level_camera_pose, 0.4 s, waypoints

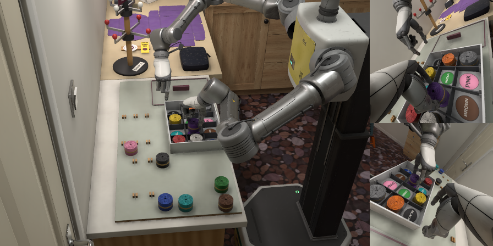R -75 1090 1589, 0 100 -1, 4 -1 -100, 39, tips 12 12 134, 16 89 136, 7 47 80, -11 43 71. L 41 1135 1448, 0 100 -1, 79 -1 -62, 30, tips 13 -18 134, 17 -80 135, 7 -49 68, -11 -47 61. Base. Camera 1217, 0 62 78, 100 0 0
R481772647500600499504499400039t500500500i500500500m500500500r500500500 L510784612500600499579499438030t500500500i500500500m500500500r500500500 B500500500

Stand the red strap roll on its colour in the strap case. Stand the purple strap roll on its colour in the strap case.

Rr500501500 L510790612500600500578500438015t501483497i502517497m500501500
